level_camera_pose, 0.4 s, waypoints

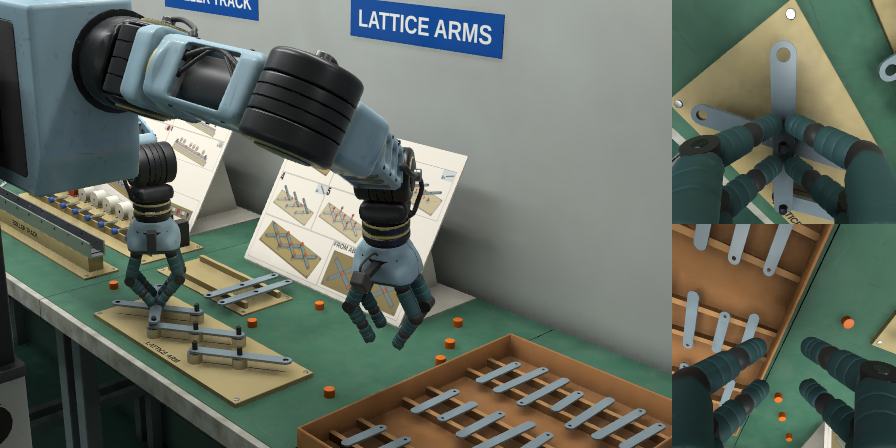R 73 531 1142, 6 99 13, -90 -1 44, 24, tips 18 -20 131, 19 20 131, -19 20 131, -19 -20 131. L -289 615 1447, 0 100 0, 99 0 11, 1, tips 19 8 129, 19 -9 129, -19 -9 129, -19 8 129. Base. Camera 662, 0 32 95, 100 -1 0
R518633535506599513410499544024t500500500i500500500m500500500r500500500 L428654612500600500599500511001t500500500i500500500m500500500r500500500 B500500500

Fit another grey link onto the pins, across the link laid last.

L428655612500600500599500511000t500484491i500525485m500526484r500476485
